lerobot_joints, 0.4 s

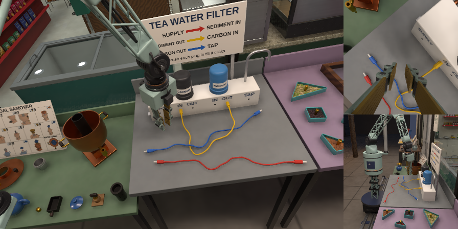R joints -49 45 111 15 24 -97, 485 578 102, -6 8 -99, 73 68 1, 28. Torso joints 216. Camera 597 -95 832, -8 70 -71, 99 -5 -15
{"j1.pos": -49.1, "j2.pos": 45.3, "j3.pos": 110.5, "j4.pos": 14.6, "j5.pos": 23.6, "j6.pos": -97.3, "grip.pos": 16, "t1.pos": 215.7}

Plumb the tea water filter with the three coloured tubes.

{"j1.pos": -49.4, "j2.pos": 45.3, "j3.pos": 116.1, "j4.pos": 16.3, "j5.pos": 20.7, "j6.pos": -117.3, "grip.pos": 16, "t1.pos": 215.7}
